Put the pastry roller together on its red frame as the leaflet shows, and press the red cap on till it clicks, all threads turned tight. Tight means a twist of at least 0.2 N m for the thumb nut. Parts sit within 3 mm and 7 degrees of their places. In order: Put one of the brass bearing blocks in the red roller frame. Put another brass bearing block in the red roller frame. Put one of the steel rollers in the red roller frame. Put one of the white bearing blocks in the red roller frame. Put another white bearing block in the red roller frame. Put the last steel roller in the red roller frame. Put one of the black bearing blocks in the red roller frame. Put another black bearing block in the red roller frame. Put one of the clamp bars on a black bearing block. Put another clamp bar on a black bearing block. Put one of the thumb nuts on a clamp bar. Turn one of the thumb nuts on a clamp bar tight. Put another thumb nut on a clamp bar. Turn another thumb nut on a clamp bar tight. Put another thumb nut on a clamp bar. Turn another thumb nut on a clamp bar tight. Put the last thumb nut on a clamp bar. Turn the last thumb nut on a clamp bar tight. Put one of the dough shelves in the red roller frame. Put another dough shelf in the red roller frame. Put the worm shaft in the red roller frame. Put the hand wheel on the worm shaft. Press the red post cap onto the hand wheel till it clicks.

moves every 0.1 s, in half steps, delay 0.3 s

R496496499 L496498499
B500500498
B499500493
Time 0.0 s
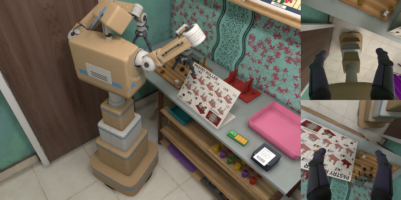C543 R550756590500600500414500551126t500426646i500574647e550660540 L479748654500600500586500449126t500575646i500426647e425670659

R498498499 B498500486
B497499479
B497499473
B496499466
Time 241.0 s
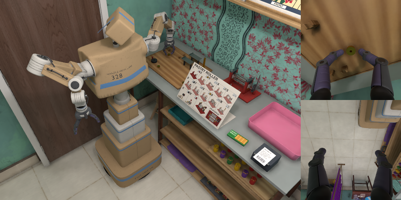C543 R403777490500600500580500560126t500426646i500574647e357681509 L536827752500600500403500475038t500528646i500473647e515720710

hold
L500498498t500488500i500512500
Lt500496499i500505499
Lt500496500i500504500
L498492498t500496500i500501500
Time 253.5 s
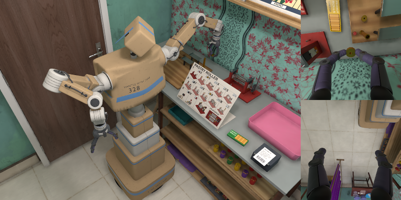C543 R436777455500600500580500560126t500426646i500574647e393681472 L625787682500600500447500585020t500518645i500482646e579695648

B551506500
B549505501
B549505501
B545505500
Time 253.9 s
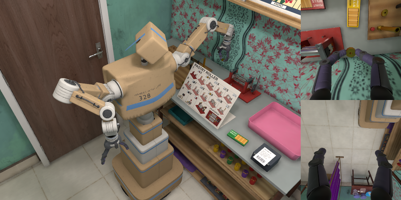C543 R451777440500600500580500560126t500426646i500574647e405681459 L639787667500600500447500585020t500518645i500482646e591695635

B542505500
B538504500
B533504500
B530503500
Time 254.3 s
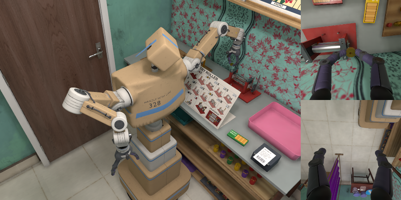C543 R467777423500600500580500560126t500426646i500574647e422681440 L655787651500600500447500584020t500518645i500482646e608695617

B524502500
B519502500
B513502500
B508501501
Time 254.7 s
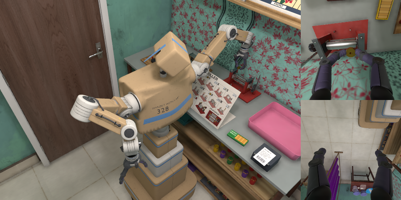C543 R476777413500600500580500560126t500426646i500574647e431681431 L664787641500600500446500584020t500518645i500482646e617695607

hold
hold
L511490491500510500500
L532486479500522500500
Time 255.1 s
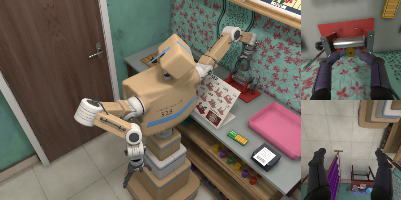C543 R480777409500600500580500560126t500426646i500574647e434681428 L667787637500600500446500584020t500518645i500482646e619695605

L553478464500534500500
L566476455500542500500
L562482459500542498500
L547494468500534498500
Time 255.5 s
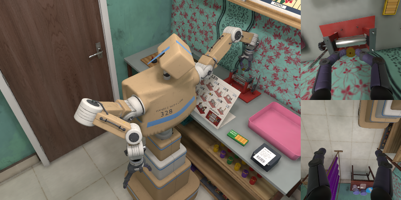C543 R480777409500600500580500560126t500426646i500574647e434681428 L671785635500600500453500588020t500518645i500482646e622695603

L530506480498522498500
L515516487498512498500
L506520495500504498500
L500520498
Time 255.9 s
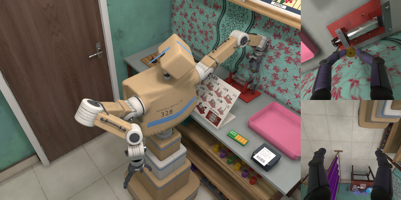C543 R480777409500600500580500560126t500426646i500574647e434681428 L683783627500600500480500598020t500518645i500482646e630699596

L496514500
L496510502
L496506502
L498504500
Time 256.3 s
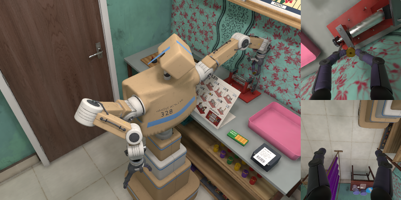C543 R480777409500600500580500560126t500426646i500574647e434681428 L686788625500600500485500599020t500518645i500482646e632703595

hold
hold
hold
L496504500
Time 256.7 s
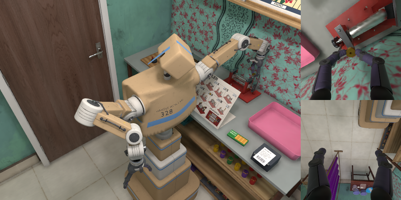C543 R480777409500600500580500560126t500426646i500574647e434681428 L686790625500600500485500599020t500518645i500482646e632703596

L494512499498500500500
L496514500
L498510502
L496506500
L496504500
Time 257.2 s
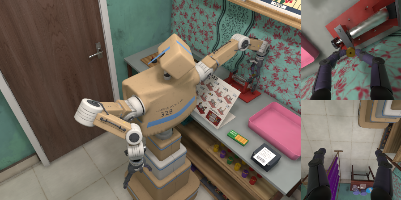C543 R480777409500600500580500560126t500426646i500574647e434681428 L686792625500600499485501599020t500518645i500482646e632705596

hold
hold
hold
L496500500500530500500t500479490i500529486
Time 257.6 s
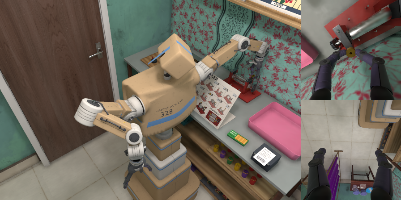C543 R480777409500600500580500560126t500426646i500574647e434681428 L686794625500600499485501599020t500518645i500482646e632706596

L496500500500562500500t500468482i500543473
L498500500500582500500t500467480i500545470
L498498502500596500500t500467481
L498498500500602500500
L498498500500604500500
